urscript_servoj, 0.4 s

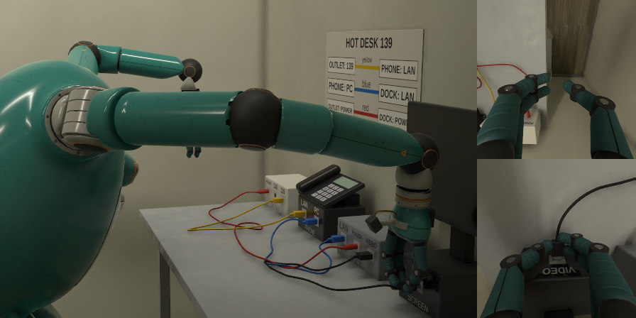R joints 100 76 -87 64 109 -75 -87, 592 -433 54, 0 10 -100, -8 99 10, 11, tips 0 -14 144, 12 10 146, -12 17 146. L joints 104 113 -84 104 105 -81 -76, 420 499 157, 1 0 -100, 1 100 0, 19, tips 0 19 146, 12 -17 146, -12 -17 147. Torso joints 389. Base. Camera -21 -1472 471, 28 95 -17, 96 -28 0
servoj([1.7508, 1.3288, -1.5175, 1.1234, 1.8994, -1.3049, -1.5117]) # right
rq_move(233) # right
set_thumb([0.000, -0.014, 0.144]) # right
set_index([0.012, 0.010, 0.146]) # right
set_middle([-0.012, 0.017, 0.146]) # right
servoj([1.8210, 1.9704, -1.4678, 1.8200, 1.8305, -1.4094, -1.3321]) # left
rq_move(216) # left
set_thumb([0.000, 0.019, 0.146]) # left
set_index([0.012, -0.017, 0.146]) # left
set_middle([-0.012, -0.017, 0.147]) # left
set_torso([0.389])
set_base([0.000, 0.000, 0.0000])

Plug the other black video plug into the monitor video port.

servoj([1.7550, 1.2686, -1.5076, 1.0174, 1.9012, -1.3299, -1.5517]) # right
rq_move(255) # right
set_thumb([0.000, 0.011, 0.132]) # right
set_index([0.012, -0.010, 0.136]) # right
set_middle([-0.012, -0.004, 0.137]) # right
servoj([1.8207, 1.9656, -1.4683, 1.8152, 1.8304, -1.4101, -1.3323]) # left
set_index([0.012, -0.018, 0.146]) # left
set_base([0.000, 0.000, 0.0001])
